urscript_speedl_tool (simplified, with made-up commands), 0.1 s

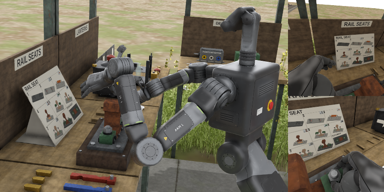R -85 661 1719, -52 77 -36, -56 1 83, 12, tips 10 31 122, 17 70 126, 6 45 63, -10 43 56, -22 42 50. L -141 475 1473, 10 77 63, 99 0 -15, 96, tips 15 12 123, 21 -106 124, 4 -106 125, -13 -107 122, -28 -104 102. Base. Camera 794, 2 31 95, 100 -6 0

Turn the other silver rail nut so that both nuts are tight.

right: speedl(in_tool([0.000, 0.000, 0.000, -0.31, 0.02, 0.39]), a=5)
right: rq_move(254)
right: set_thumb([0.000, 0.000, 0.000])
right: set_index([0.000, 0.000, 0.000])
right: set_middle([0.000, 0.000, 0.000])
right: set_ring([0.000, 0.000, 0.000])
right: set_little([0.000, 0.000, 0.000])
left: speedl(in_tool([0.000, 0.000, 0.000, 0.00, 0.00, 0.00]), a=5)
left: rq_move(0)
left: set_thumb([0.000, 0.000, 0.000])
left: set_index([0.000, 0.000, 0.000])
left: set_middle([0.000, 0.000, 0.000])
left: set_ring([0.000, 0.000, 0.000])
left: set_little([0.000, 0.000, 0.000])
set_base([0.000, 0.000, 0.00])
